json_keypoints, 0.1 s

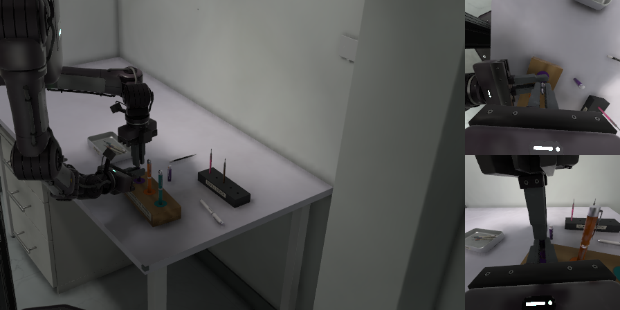R 323 163 75, 72 66 -20, 68 -74 0, 9. L 322 163 112, 0 0 -100, 81 59 0, 9. Base. Camera 204 -1387 998, 22 85 -48, 97 -22 6
{"right": {"points": [236.2, 83.6, 99.8, 312.8, 173.9, 75.3, 332.7, 152.2, 75.4]}, "left": {"points": [321.8, 162.8, 231.9, 333.9, 171.0, 112.0, 310.7, 154.3, 111.9]}, "base": [0.0, 0.0, 0.000]}

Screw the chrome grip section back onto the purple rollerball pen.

{"right": {"points": [237.1, 83.6, 99.5, 316.9, 170.3, 74.9, 330.4, 155.6, 74.9]}, "left": {"points": [322.3, 162.2, 231.4, 340.2, 174.7, 111.4, 304.9, 149.2, 111.4]}, "base": [-0.1, -0.2, 0.000]}
